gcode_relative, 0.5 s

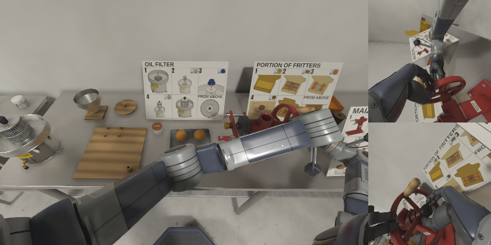R 503 -428 987, 16 99 1, 99 -16 2, 37, tips 15 21 124, 24 73 125, 6 73 125, -10 41 66, -22 40 59. L 442 -393 1055, 68 -1 -74, 1 100 0, 12, tips 15 -33 124, 23 -60 125, 6 -61 125, -10 -43 56, -22 -42 51. Base. Head 0 50. Camera 112 -4 1477, 64 0 -77, 0 -100 0

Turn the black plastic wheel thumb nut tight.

T1 G91 G1 X-1.2 Y-0.1 Z0.0 A-0.2 B-0.5 C-0.2 S12.6
T1 M100 (thumb) 0.4 11.5 -0.6
T1 M100 (index) 0.0 -11.8 0.0
T1 M100 (middle) 0.2 -12.3 0.1
T1 M100 (little) 1.1 -1.1 0.8
T2 G91 G1 X0.0 Y0.0 Z0.0 A0.0 B0.0 C0.0 S0.0
T2 M100 (thumb) -1.0 0.1 0.0
